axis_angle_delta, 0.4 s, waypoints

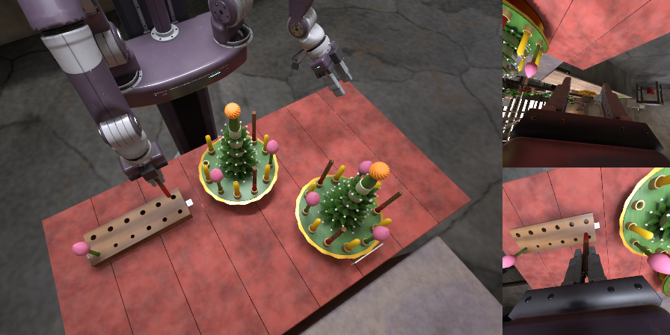R 371 -223 1018, 1 -1 -100, 0 100 -1, 13. L 389 393 1070, 62 39 -68, -52 86 1, 56. Base. Camera 766 -149 1662, -40 23 -89, 50 86 0

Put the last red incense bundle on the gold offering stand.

right position: -4.6 14.0 2.7; rotation: 0.98 0.22 -0.01 1.0; gripper: 0.0
left position: 0.0 0.0 0.0
base: 0.0 0.0 0.0
